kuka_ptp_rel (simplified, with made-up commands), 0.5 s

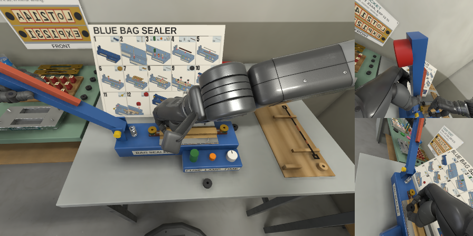R joints 125 33 -103 130 -106 55 -121, 395 -4 102, 1 -1 -100, 69 73 0, 10, tips 15 28 124, 15 63 125, 7 45 63, -10 43 56, -22 42 51. L joints 97 97 -82 117 164 -36 11, 432 269 243, -3 -98 -17, -100 3 0, 16, tips 15 -25 124, 15 -66 126, 6 -45 62, -10 -43 55, -22 -41 51. Torso joints 171. Base. Head -4 40. Camera 167 -5 446, 63 -5 -77, -7 -100 1

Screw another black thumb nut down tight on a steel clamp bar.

R: PTP_REL {A1 -0.75, A2 0.22, A3 -0.27, A4 0.29, A5 -1.10, A6 -0.55, A7 -0.14}
R: GRIP(0.0)
R: SET_thumb({thumb_x 0.1, thumb_y -6.3, thumb_z 1.9})
R: SET_index({index_x -1.1, index_y 5.7, index_z 2.6})
R: SET_middle({middle_x 0.1, middle_y -0.5, middle_z 1.4})
R: SET_ring({ring_x 0.1, ring_y -0.8, ring_z 1.0})
R: SET_little({little_x 0.7, little_y -1.0, little_z 2.0})
L: PTP_REL {A1 -0.01, A2 -0.02, A3 0.04, A4 0.03, A5 -0.06, A6 0.04, A7 0.07}
L: GRIP(1.1)
